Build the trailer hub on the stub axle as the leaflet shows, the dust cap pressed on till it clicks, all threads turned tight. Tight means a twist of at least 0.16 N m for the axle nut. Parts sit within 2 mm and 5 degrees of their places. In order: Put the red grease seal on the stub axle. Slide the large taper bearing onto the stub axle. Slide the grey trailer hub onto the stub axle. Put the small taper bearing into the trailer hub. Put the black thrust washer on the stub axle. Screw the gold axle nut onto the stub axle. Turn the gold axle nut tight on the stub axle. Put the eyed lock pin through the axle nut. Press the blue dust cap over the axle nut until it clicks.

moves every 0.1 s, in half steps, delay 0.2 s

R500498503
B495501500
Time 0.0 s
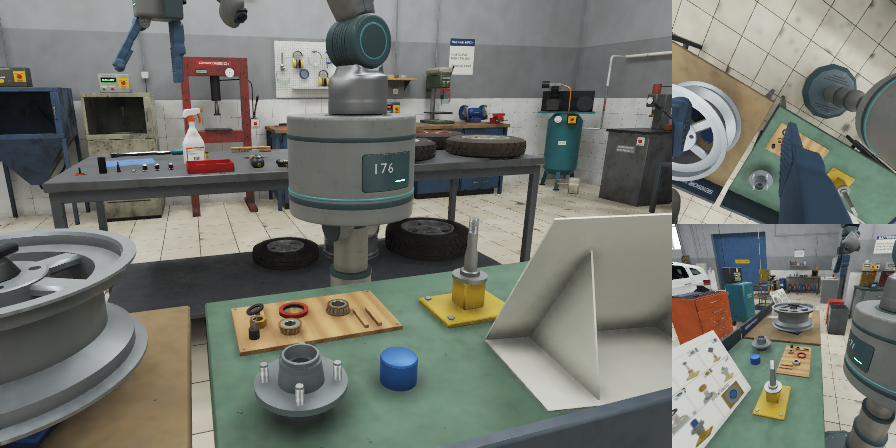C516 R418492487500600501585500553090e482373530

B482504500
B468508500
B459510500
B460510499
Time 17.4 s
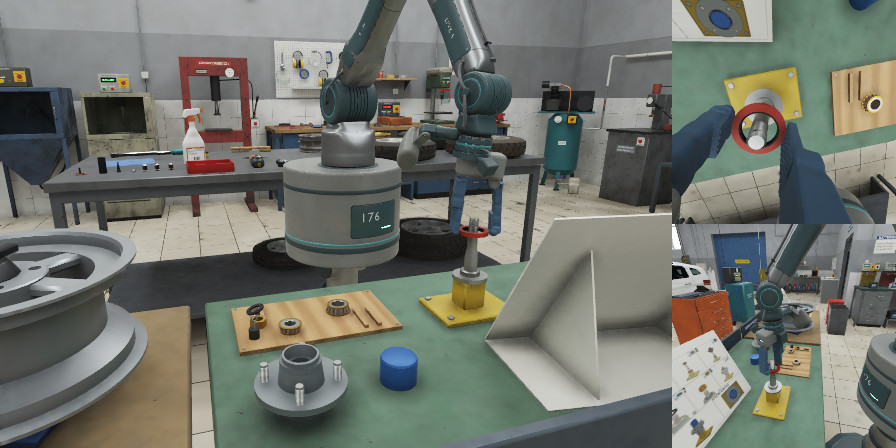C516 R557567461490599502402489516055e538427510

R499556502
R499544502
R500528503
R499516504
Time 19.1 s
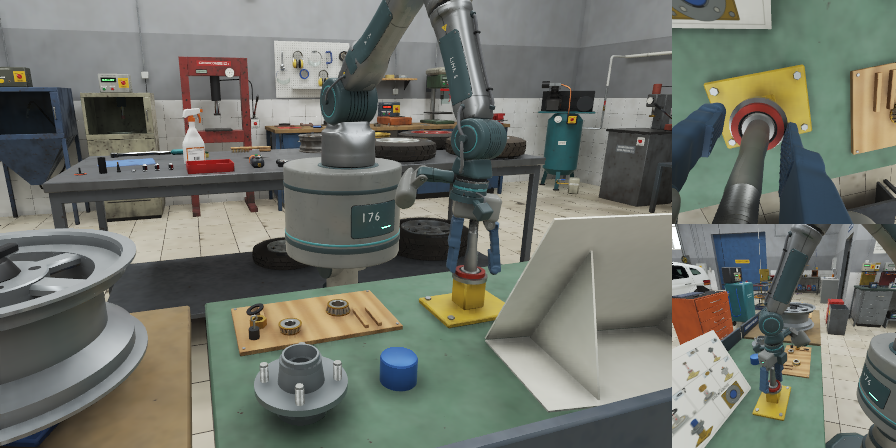C516 R556583461490599502402490517064e542436502

R496498502
hold
R496498502
hold
hold
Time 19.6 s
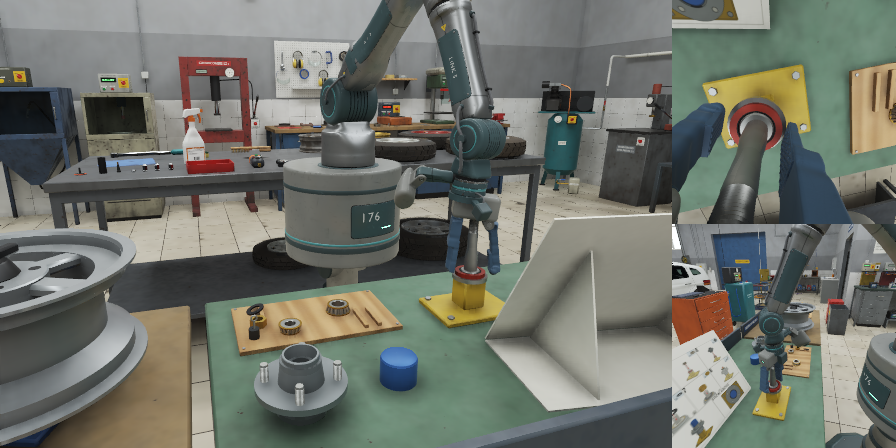C516 R556583461490599502402490517064e542436502

hold
R499480502500500500490
R500458503
R500430503
R499414504
R500404503
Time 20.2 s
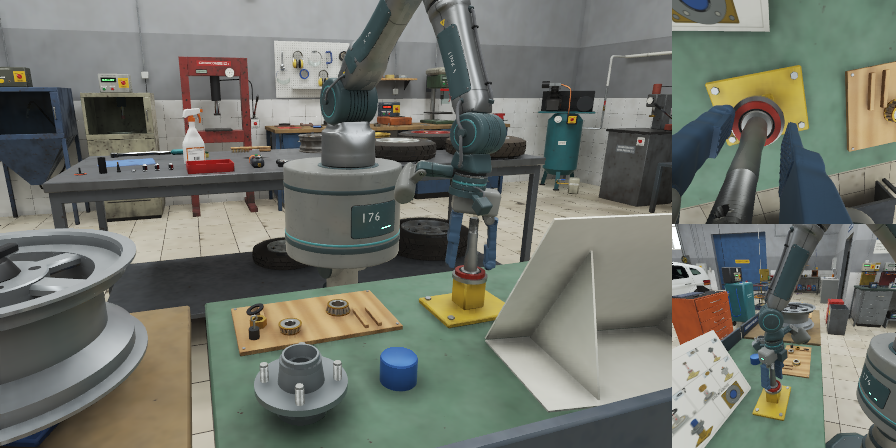C516 R556577461490599502402490517054e540431506

R500402503500500500500
R494412501500502500500
R482428502500508500500
R453454500502520501500
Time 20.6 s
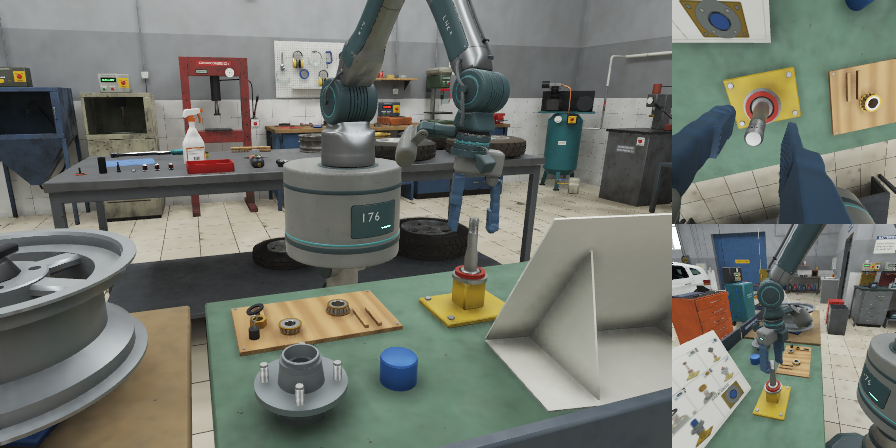C516 R556557461490599501402490517054e534420517

R422480503502532501500
R398506501502548501500
R390524502502562504500
R394536503502570504500
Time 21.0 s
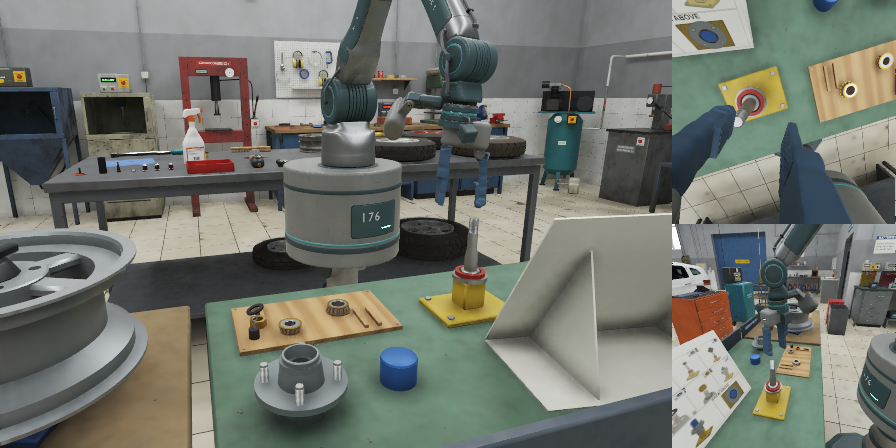C516 R543549462490599503407490535054e525416520

R403542504502572504500
R410548504502572504500
R413554504502570504500
R413564504503570502500
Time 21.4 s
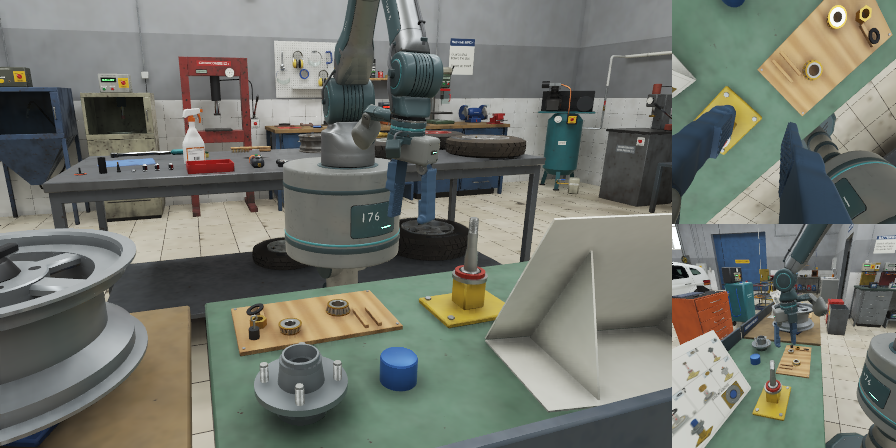C516 R521558462492599510437487576054e516420512

R418572505503566502500
R433578504502554501500
R452576502500540503500
R473560503499524502500
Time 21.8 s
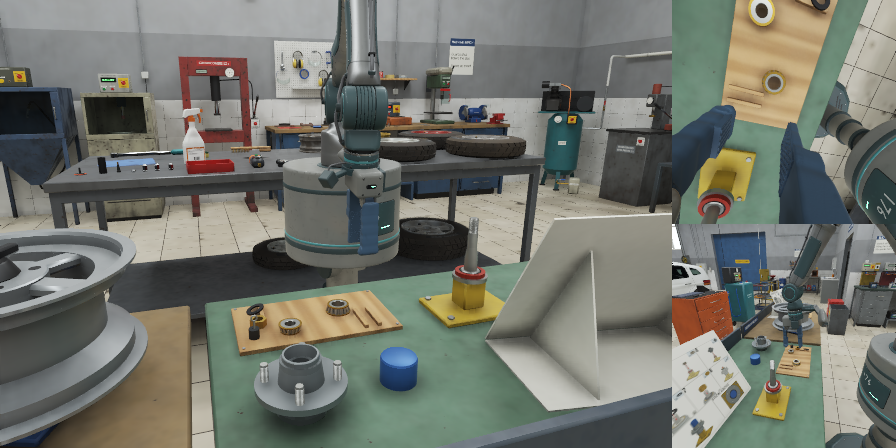C516 R503573462498599516482484597054e505429500

R490540503499512502500
R498518503
hold
R500498503
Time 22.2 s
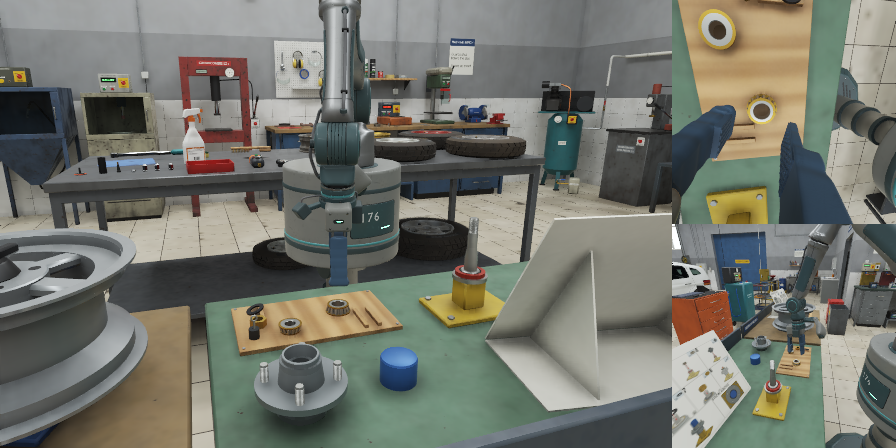C516 R498585462500599516499484599054e502436493

hold
hold
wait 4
R502512501
R503528500
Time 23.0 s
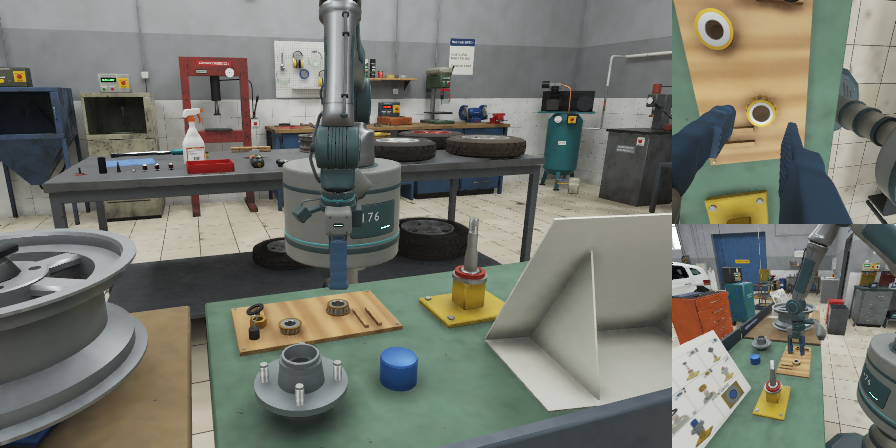C516 R498585462499599516499484599054e502436493

R503544500
R502548501
R500544503
R499534502
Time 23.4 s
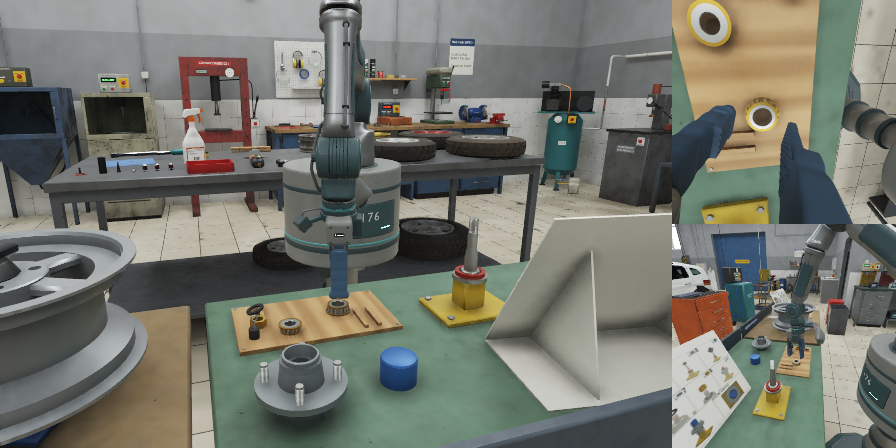C516 R498593462499599516499484599054e502443488

R500522500
R501512498
hold
hold
